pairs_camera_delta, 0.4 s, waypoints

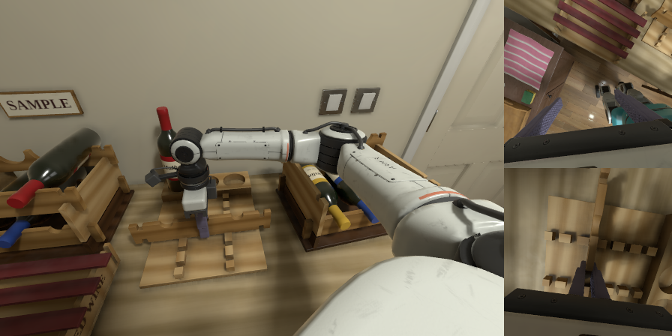R -129 168 579, 0 82 57, -15 -56 81, 12. L -390 187 -6, 0 83 56, 73 -38 56, 128. Base. Head -43 34. Camera 510, 0 -83 -56

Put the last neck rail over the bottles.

R: position x=+3 y=-69 z=-46 rotation rx=+0.0 ry=+0.0 rz=+0.1 grip=-12 | L: position x=+0 y=+0 z=+0 | base forward=+0 left=+0 turn_left=+0.0
